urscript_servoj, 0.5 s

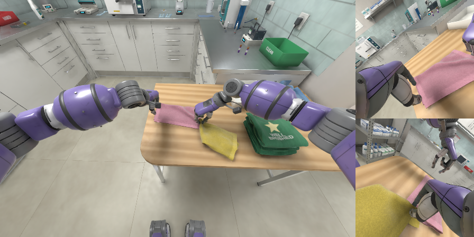R joints 89 40 -79 78 105 -59 -64, 520 -117 827, 0 0 -100, 0 100 0, 0, tips 15 37 123, 16 56 124, 7 45 63, -10 42 56. L joints 87 43 -77 109 33 -66 61, 555 106 887, 8 -2 -100, -98 17 -9, 17, tips 15 -25 124, 15 -69 125, 6 -43 74, -10 -40 66. Torso joints 433. Base. Head 0 52. Camera 161 0 1309, 62 0 -78, 0 -100 0
servoj([1.5487, 0.7032, -1.3809, 1.3691, 1.8251, -1.0298, -1.1234]) # right
rq_move(255) # right
set_thumb([0.015, 0.037, 0.123]) # right
set_index([0.016, 0.056, 0.124]) # right
set_middle([0.007, 0.045, 0.063]) # right
set_ring([-0.010, 0.042, 0.056]) # right
servoj([1.5161, 0.7555, -1.3375, 1.8938, 0.5709, -1.1509, 1.0568]) # left
rq_move(211) # left
set_thumb([0.015, -0.025, 0.124]) # left
set_index([0.015, -0.069, 0.125]) # left
set_middle([0.006, -0.043, 0.074]) # left
set_ring([-0.010, -0.040, 0.066]) # left
set_torso([0.433])
set_base([0.000, 0.000, 0.0000])
set_head([-0.0017, 0.9019])

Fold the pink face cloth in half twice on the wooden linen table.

servoj([1.5618, 0.7112, -1.3676, 1.3818, 1.8302, -1.0407, -1.1171]) # right
set_thumb([0.016, 0.043, 0.121]) # right
set_index([0.017, 0.049, 0.122]) # right
set_ring([-0.010, 0.043, 0.056]) # right
rq_move(210) # left
set_middle([0.006, -0.043, 0.075]) # left
set_ring([-0.010, -0.041, 0.065]) # left
set_base([0.000, 0.000, -0.0001])
